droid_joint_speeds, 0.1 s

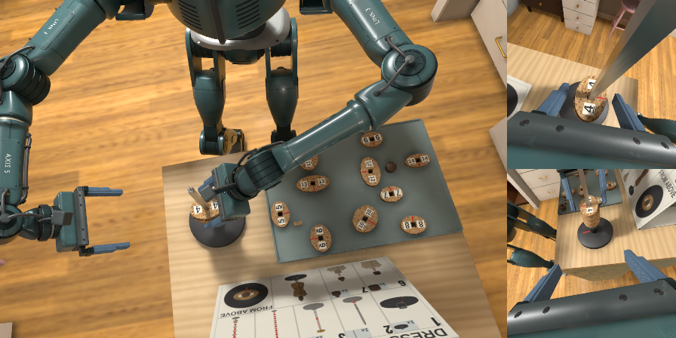R joints 87 37 -86 50 -49 93 -92, 563 -209 185, -21 67 -71, 96 30 0, 110. L joints 95 28 -105 92 -71 36 -22, 523 -27 145, 18 -66 -73, -97 -26 0, 77. Torso joints 370. Base. Camera 694 152 900, -33 -10 -94, -4 100 -9

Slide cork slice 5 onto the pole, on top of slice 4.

[0.00, 0.00, 0.00, 0.00, 0.00, 0.00, 0.00, 0.00, 0.00, 0.00, 0.00, 0.00, 0.00, 0.00, 0.00, 0.27, 0.000, 0.000, 0.000, 0.00]
